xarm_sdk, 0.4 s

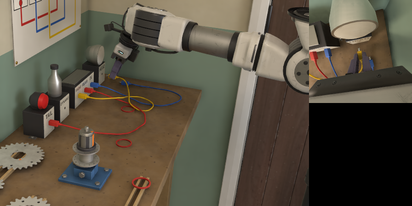R 758 -440 44, 35 -4 -94, -9 -100 1, 12. Base. Camera 453 935 586, 11 -90 -41, -99 -15 8
arm.set_servo_cartesian([758.2, -439.7, 44.5, 179.4, -20.6, -5.2])
arm.set_gripper_position(91)
base.move(0.0, 0.0, 0.0)

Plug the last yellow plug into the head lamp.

arm.set_servo_cartesian([765.1, -445.1, 45.0, 179.5, -20.4, -5.2])
arm.set_gripper_position(0)
